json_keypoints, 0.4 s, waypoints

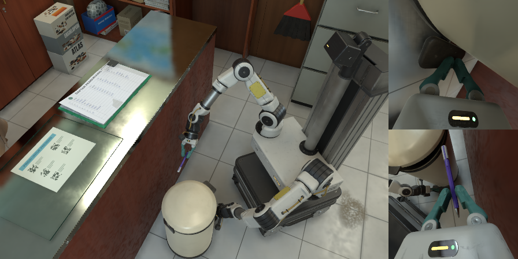R 495 -210 408, 46 49 -74, 73 -68 0, 8. L 425 -29 57, 44 -47 -76, 51 -57 64, 0. Camera 783 608 1652, -24 -59 -77, -93 36 1
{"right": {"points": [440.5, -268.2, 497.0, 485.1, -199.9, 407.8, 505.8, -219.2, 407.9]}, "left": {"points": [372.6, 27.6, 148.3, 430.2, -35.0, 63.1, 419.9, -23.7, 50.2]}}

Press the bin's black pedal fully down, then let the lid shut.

{"right": {"points": [440.8, -268.3, 496.2, 488.3, -202.8, 407.0, 502.9, -216.5, 407.1]}, "left": {"points": [372.2, 27.9, 119.8, 429.7, -34.3, 34.2, 419.4, -22.9, 21.4]}}
